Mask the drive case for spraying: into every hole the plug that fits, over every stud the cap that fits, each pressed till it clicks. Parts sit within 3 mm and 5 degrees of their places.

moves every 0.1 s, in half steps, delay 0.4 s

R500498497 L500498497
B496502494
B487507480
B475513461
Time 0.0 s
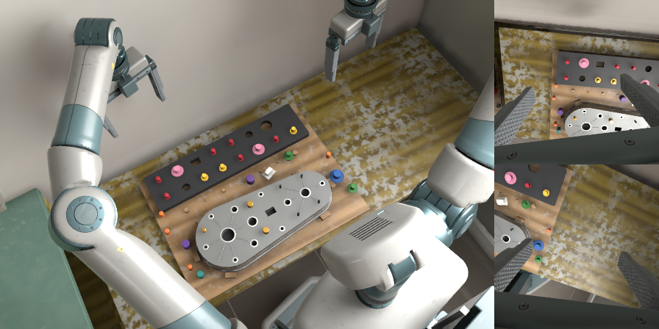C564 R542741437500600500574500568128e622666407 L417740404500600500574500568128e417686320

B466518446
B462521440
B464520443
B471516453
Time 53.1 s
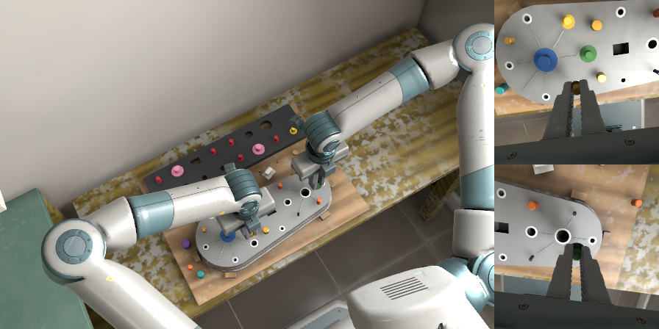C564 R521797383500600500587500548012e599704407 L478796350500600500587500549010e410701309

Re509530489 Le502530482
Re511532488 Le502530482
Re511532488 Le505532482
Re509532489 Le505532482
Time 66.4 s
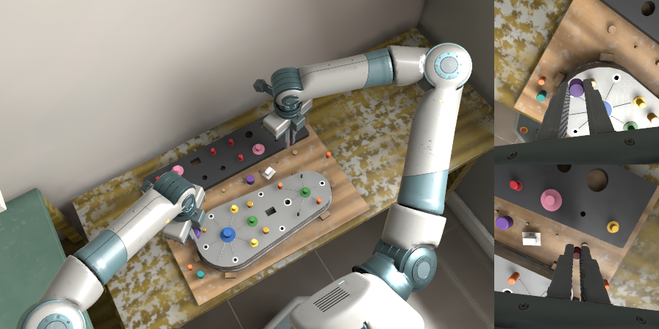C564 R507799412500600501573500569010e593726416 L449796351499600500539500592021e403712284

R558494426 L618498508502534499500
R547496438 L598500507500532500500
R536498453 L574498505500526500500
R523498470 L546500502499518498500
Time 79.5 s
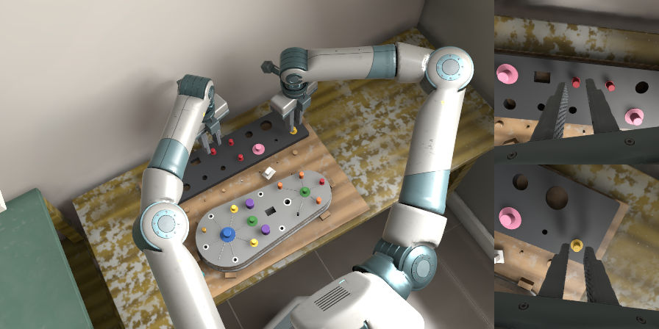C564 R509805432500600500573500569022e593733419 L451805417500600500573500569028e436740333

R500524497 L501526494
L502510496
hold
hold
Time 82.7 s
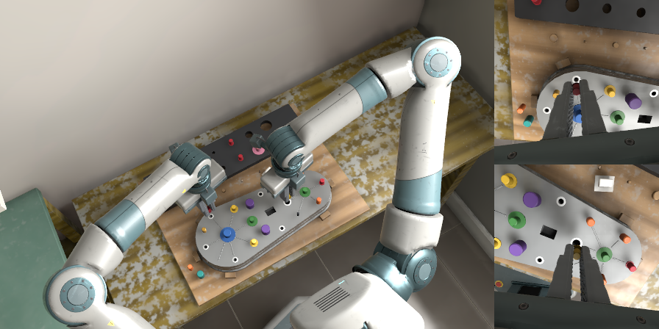C564 R502797375500600500573499569010e577711410 L451797366500600500573500569010e405718296

R499542498 L499542496
R499536498 L499536498
R502526499 L500526497
R500520497e491516511 L500520497
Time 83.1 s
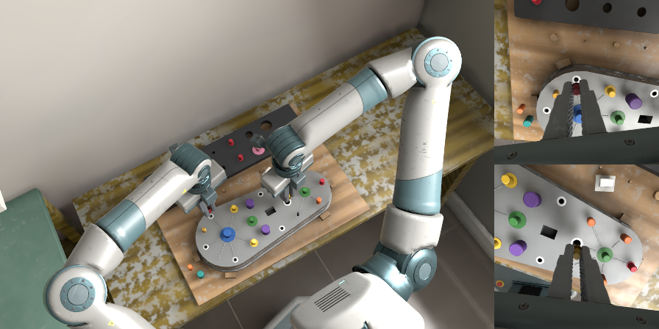C564 R502799375500600500573500569010e576712411 L451799366500600500573500569010e404720296

R499524498 L500524497
R499530498 L499530498
R500536497 L499536498
R499538498 L499540498e497516509
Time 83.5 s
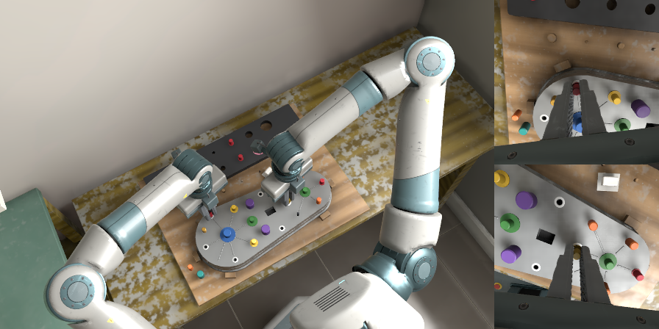C564 R502805375500600500573500569010e575714412 L451805366500600500573500569010e403722298

R499538498 L499540498e497516509
L499536498
R499522498 L499524498
R499510498 L499510498
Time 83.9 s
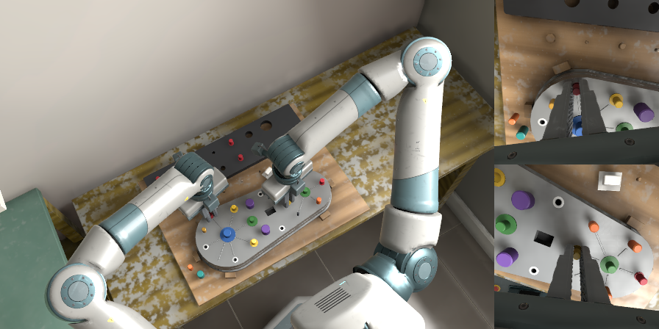C564 R502807375500600501573500569011e573715413 L451807366500600501572500569011e403724298

R499502498 L499502498
R499496498 L499496498
R499494498 L499494498
hold
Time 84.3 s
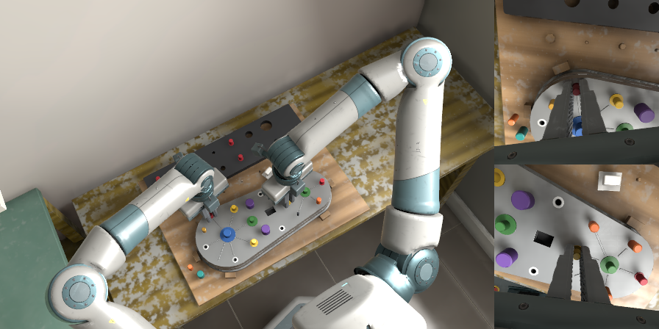C564 R502807375500600501573499569011e573715413 L451807366500600500573500569010e403723298

hold
hold
R499494498500500500512 L499494498501500502511
hold
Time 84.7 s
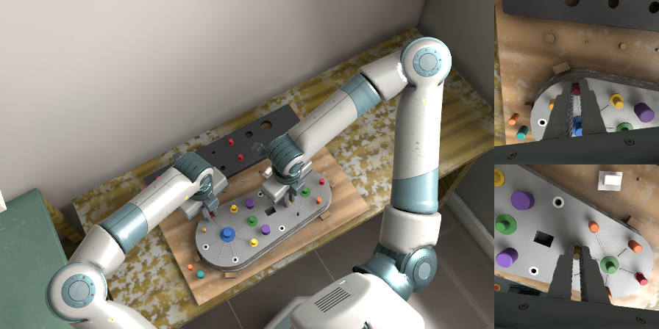C564 R502807375500600500573500569010e574714412 L451807366500600500573500569010e403724298

hold
L500500497
R500486497 L500488497
R500464497e511496495 L500464497
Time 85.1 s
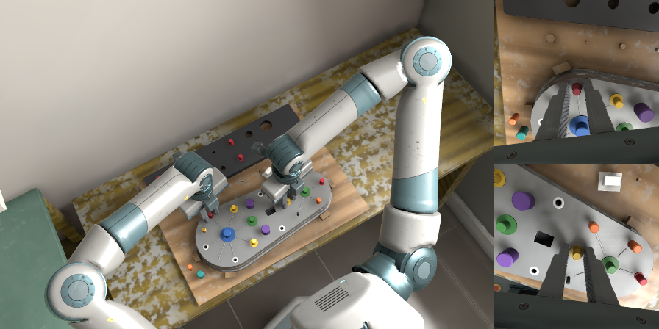C564 R502807375500600500573500569022e574714412 L451807366500600500573500569021e403723298

R490446510e513494494 L491452501
R474442533e505496497 L475458510
R452452560e487502502 L457474523
R432468584e468510510 L443488530
R421482596e453518516 L435496533
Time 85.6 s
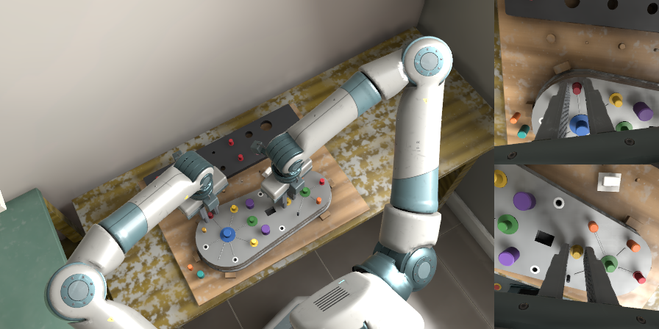C564 R502804375500600500573500569022e575713412 L451804366500600500573500569021e404721297

R417492604e444520517 L431498534
R415500605e439522518 L431500534
R415508608e434526517 L430504536
R413514607e428528516 L430508536
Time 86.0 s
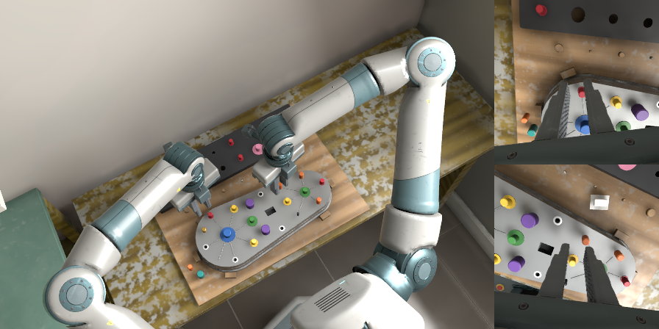C564 R494796385500600499573500569022e572714412 L444799370500600500573500569021e403723297

R413518607e424532514 L430512536
R419524600e424534514 L435514533
R428530589e429540513 L443518527
R443534572e441546517 L456520521
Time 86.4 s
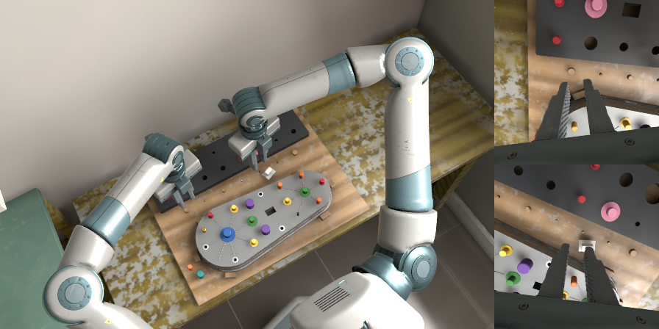C564 R480796403501600499573500569022e562718415 L433800376500600500573500569021e401726298

R461534549e458546517 L470520513
R478528528e476536514 L483516507
Re487522509
hold
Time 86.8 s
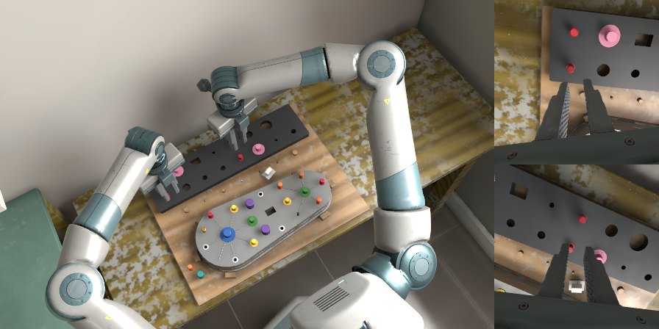C564 R467801419501600499573500569022e550724417 L423802382500600500573500569021e400731300

R499500498
hold
hold
R500516497 L502516499
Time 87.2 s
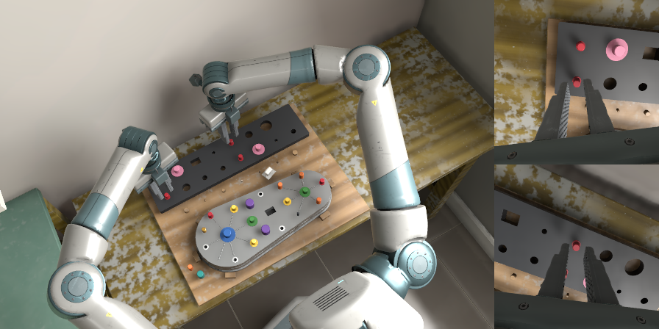C564 R463805424501600499573500569022e548728419 L419805383500600500573500569021e400732301

R502534496 L502534499
R502544496 L502544499
R500540497 L500540497
R500524497 L500526497
R500512497
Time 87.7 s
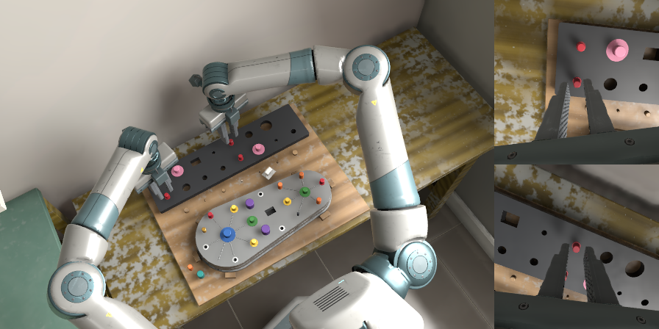C564 R463806424500600500573500569022e548729420 L420806383500600500573500569021e399733301

hold
hold
hold
R500498497500500500478 L500498497500500500478
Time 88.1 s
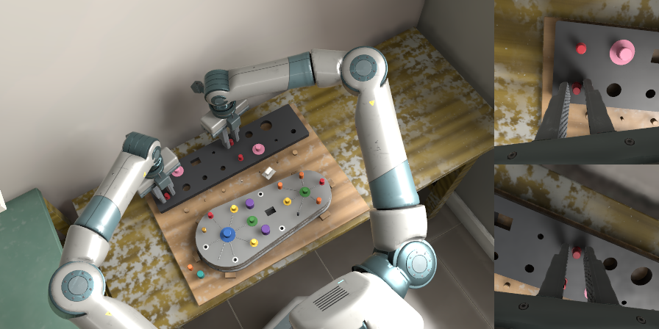C564 R463813424500600500573500569022e547731420 L420813383500600500573500569021e398736301

hold
hold
hold
R502494499 L502494499
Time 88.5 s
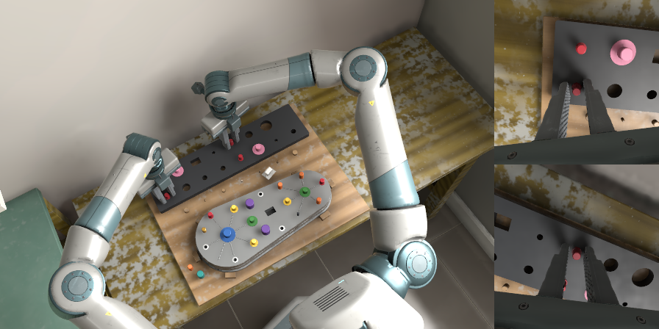C564 R463813424500600500573500569022e547731420 L420813383500600500573500569021e398736301

R502474499 L502474499
R502452496 L504452495e509478496
R508438480 L520434479e509462484
R517440461 L541430457e505452472
R528450439 L565438433e499450460
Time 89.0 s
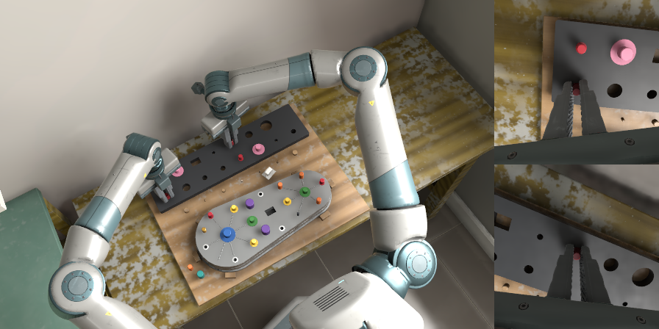C564 R464812424500600500573500569010e548731420 L420812383500600500573500569010e398736301

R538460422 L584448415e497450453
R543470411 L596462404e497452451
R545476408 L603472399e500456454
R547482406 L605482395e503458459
